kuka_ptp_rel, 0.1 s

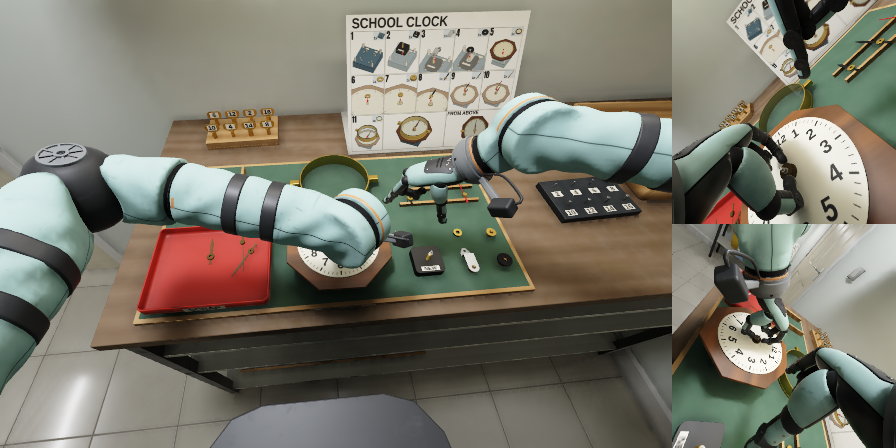R joints 72 79 -65 122 104 -53 13, 448 -170 132, 0 0 -100, 50 87 1, 60, tips 13 -11 103, 13 87 105, 5 36 62. L joints 89 23 -83 108 85 -119 153, 439 -42 67, 1 0 -100, -99 -15 -1, 9, tips 13 -23 90, 16 -52 91, 6 -38 52. Torso joints 227. Base. Head -5 46. Camera 147 -9 521, 58 -6 -81, -8 -100 1

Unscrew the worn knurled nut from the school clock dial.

R: PTP_REL {A1 -0.06, A2 0.04, A3 0.00, A4 0.00, A5 0.00, A6 0.06, A7 -0.08}
R: GRIP(59.7)
L: PTP_REL {A1 -1.96, A2 3.06, A3 1.26, A4 1.79, A5 -5.84, A6 9.71, A7 -15.46}
L: GRIP(10.4)
